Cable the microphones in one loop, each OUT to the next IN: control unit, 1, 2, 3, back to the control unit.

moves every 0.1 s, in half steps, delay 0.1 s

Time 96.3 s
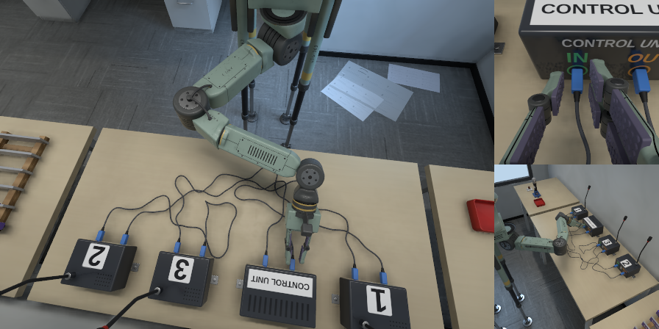C568 R530669248489560421401500514026e459629343

R506448554501500502540e490460514
R507450556500500500540
R507454556500500500540
R508458558500500500540
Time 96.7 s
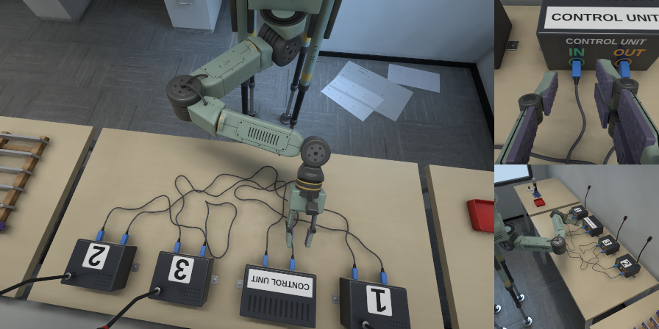C568 R531658260489560421401500513043e456622346

R509462555500502500540
R507468549500502500540
R507474541500500500540
R504480534502500499540
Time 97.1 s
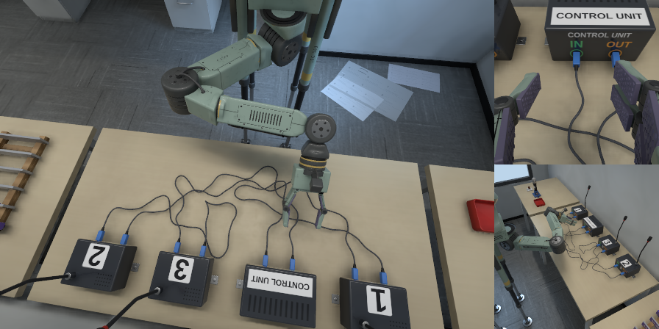C568 R533651270489560421401500514079e455617349

R501488519502500499537
R502496506
hold
hold
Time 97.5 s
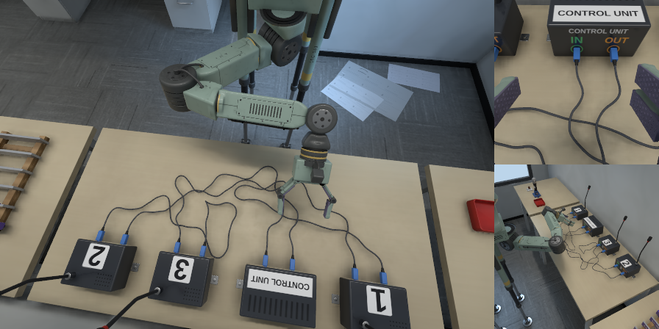C568 R533648274489561421401500514113e454616350

hold
hold
hold
hold
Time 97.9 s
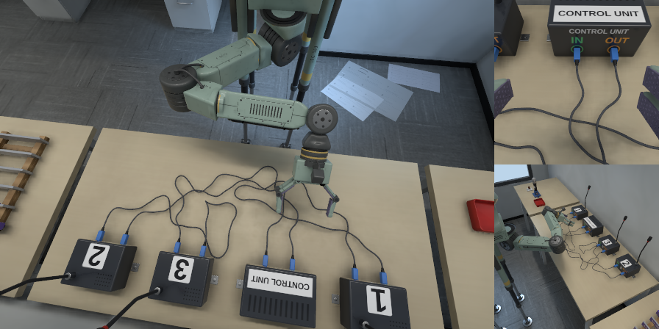C568 R533648274489561421401500514120e454616350

hold
hold
hold
hold
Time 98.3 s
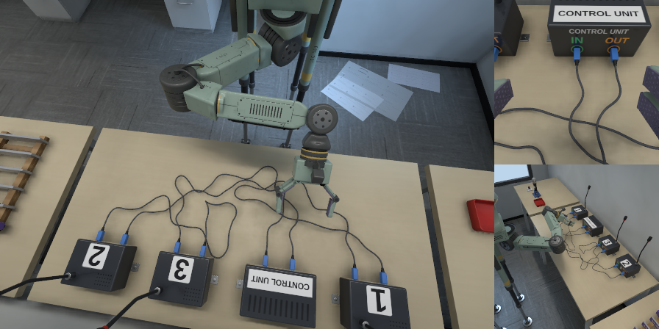C568 R533648274489561421401500514120e454616350

done
